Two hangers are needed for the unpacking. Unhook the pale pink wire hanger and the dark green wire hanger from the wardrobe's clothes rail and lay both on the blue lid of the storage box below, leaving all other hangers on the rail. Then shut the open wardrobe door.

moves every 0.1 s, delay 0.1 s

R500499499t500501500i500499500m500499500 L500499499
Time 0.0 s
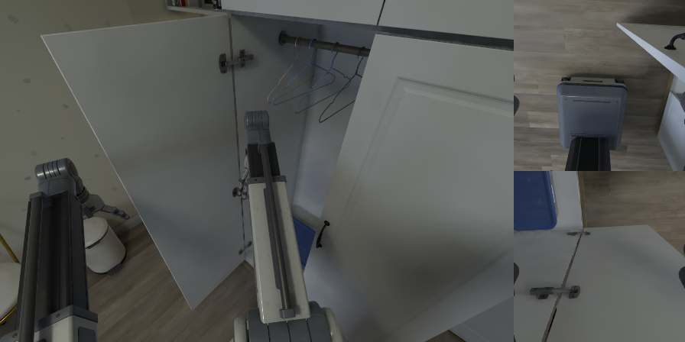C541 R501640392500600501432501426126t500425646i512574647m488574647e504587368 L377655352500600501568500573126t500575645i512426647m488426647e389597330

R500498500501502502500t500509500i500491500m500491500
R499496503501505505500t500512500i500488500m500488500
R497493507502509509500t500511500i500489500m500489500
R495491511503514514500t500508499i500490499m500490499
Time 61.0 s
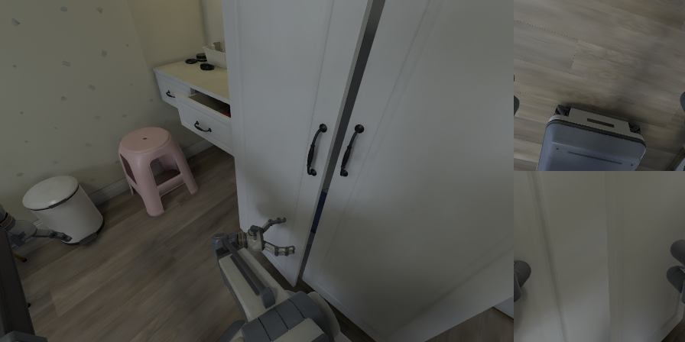C541 R527677365599494511511500401111t500435645i512564647m488563647e475666338 L341650328500600500550500587126t500575645i512426647m488426647e358592309

R512497512500505499500
R511497511500505499500
R510496511500505499500
R510497511500505499500
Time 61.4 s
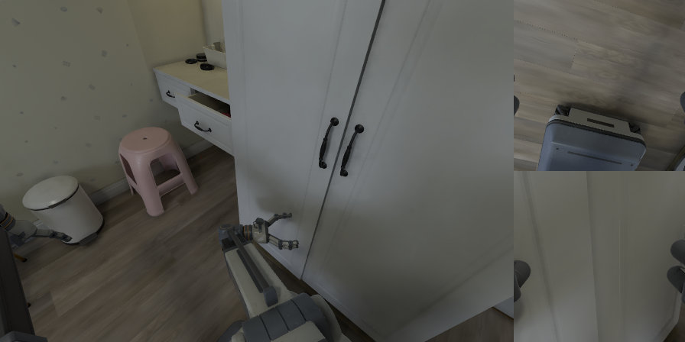C541 R532676370600493504504500400112t500435645i512564647m488564647e479667347 L341650328500600500550500587126t500575645i512426647m488426647e358592309

R509497511500505499500
R507497509
R504498506500502500500
R502498502
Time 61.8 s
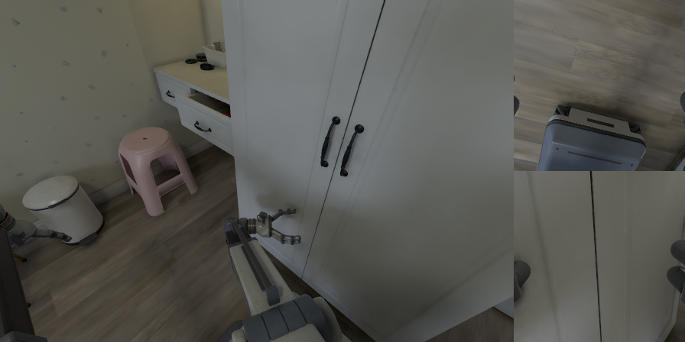C541 R535675374600492498498500400112t500435645i512564647m488564647e481667354 L341650328500600500550500587126t500575645i512426647m488426647e358592309

hold
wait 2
Rt500499501
hold
R500500500
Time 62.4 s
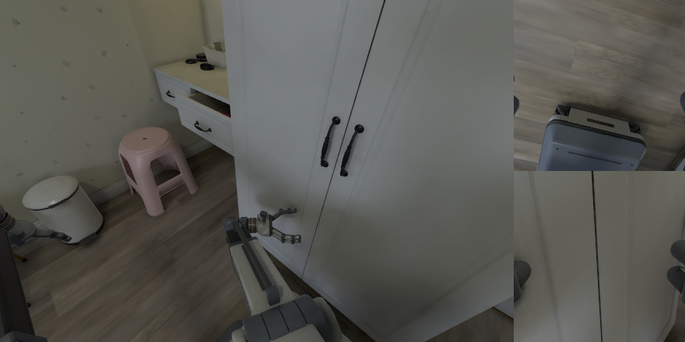C541 R535675374600492497497500400111t500435646i512564647m488564647e482667355 L341650328500600500550500587126t500575645i512426647m488426647e358592309

R501500500
hold
Rt500498499
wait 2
R499500498t500497499
R495501494t500499500
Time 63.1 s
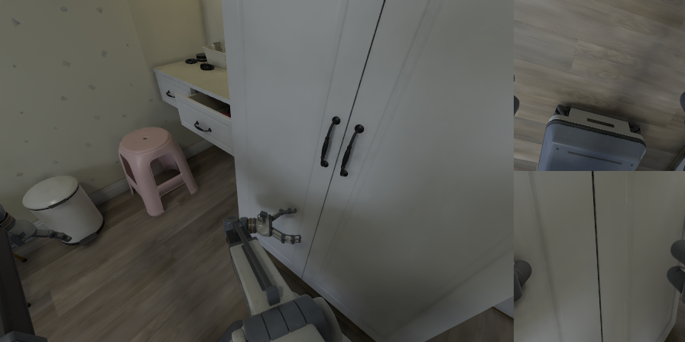C541 R535675374600492497497500400111t500435646i512564647m488564647e481667355 L341650328500600500550500587126t500575645i512426647m488426647e358592309

R490503488500501502500t500501500i500499500m500499500
R485507483500501504500
R481511479501500506500
R479513477501500508500
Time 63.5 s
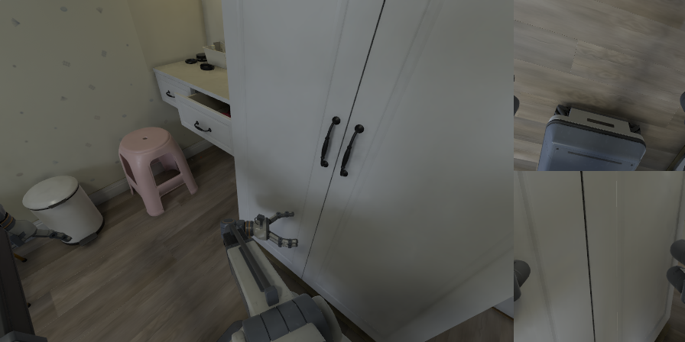C541 R531677370600494497497500400111t500435646i512563647m488563647e478668352 L341650328500600500550500587126t500575645i512426647m488426647e358592309

R479514477500500509500
R480514478500501508500
R485511483500501506500
R490507489500501504500
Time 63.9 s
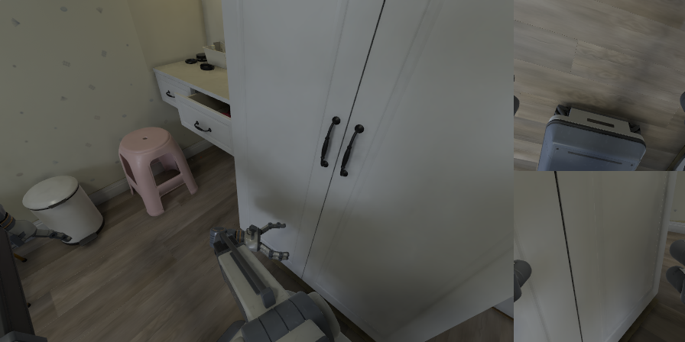C541 R523683361600505497497500400110t500436646i512563647m488563647e472667344 L341650328500600500550500587126t500575645i512426647m488426647e358592309

R496503494
R499500498
hold
hold
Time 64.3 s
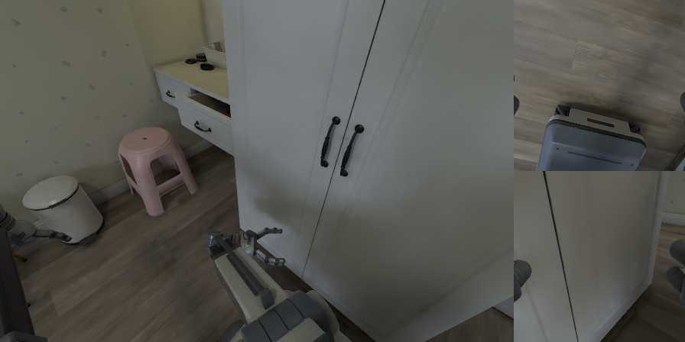C541 R520686358600509497497500400110t500436646i512563647m488563647e470667341 L341650328500600500550500587126t500575645i512426647m488426647e358592309

hold
hold
hold
hold
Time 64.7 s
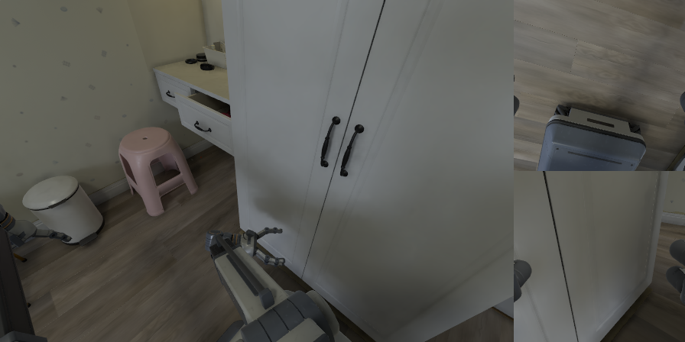C541 R520686358600509496496500400110t500436646i512563647m488563647e470667342 L341650328500600500550500587126t500575645i512426647m488426647e358592309

hold
hold
